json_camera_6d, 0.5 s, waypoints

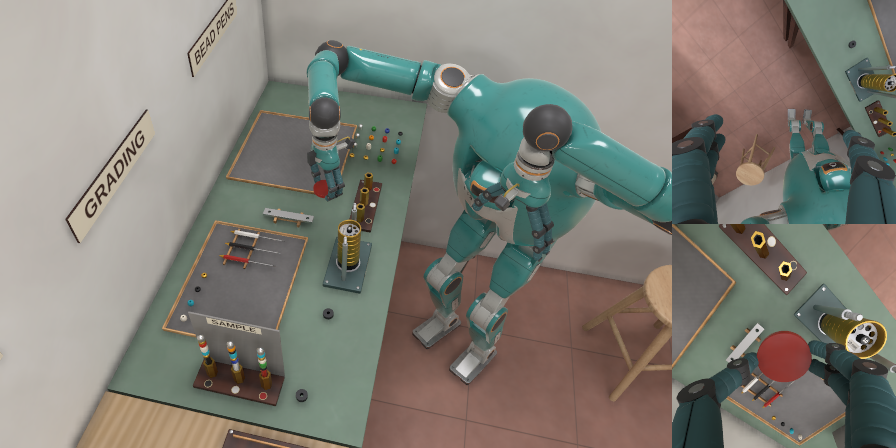R -30 -97 1439, -2 66 75, 55 63 -54, 52, tips 0 -36 146, 12 34 147, -12 33 147. L 323 5 1035, -2 66 75, -65 -58 49, 126, tips 0 75 145, 12 -74 147, -12 -74 147. Base. Camera 1222, 2 -66 -75
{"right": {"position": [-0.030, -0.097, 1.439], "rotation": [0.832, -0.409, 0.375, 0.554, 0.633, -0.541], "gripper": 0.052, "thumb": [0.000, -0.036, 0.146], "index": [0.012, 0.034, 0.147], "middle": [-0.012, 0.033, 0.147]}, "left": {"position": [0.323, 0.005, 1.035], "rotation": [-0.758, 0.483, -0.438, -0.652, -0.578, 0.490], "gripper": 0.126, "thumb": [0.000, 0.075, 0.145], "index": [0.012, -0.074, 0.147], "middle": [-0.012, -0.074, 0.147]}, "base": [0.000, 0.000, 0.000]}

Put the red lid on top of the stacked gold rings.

{"right": {"position": [0.029, -0.037, 1.371], "rotation": [0.777, -0.464, 0.425, 0.629, 0.588, -0.508], "gripper": 0.037, "thumb": [0.000, -0.027, 0.144], "index": [0.012, 0.028, 0.146], "middle": [-0.012, 0.027, 0.146]}, "left": {"position": [0.323, 0.005, 1.036], "rotation": [-0.758, 0.483, -0.439, -0.652, -0.577, 0.492], "gripper": 0.126, "thumb": [0.000, 0.075, 0.145], "index": [0.012, -0.074, 0.147], "middle": [-0.012, -0.074, 0.147]}, "base": [0.000, 0.000, 0.000]}
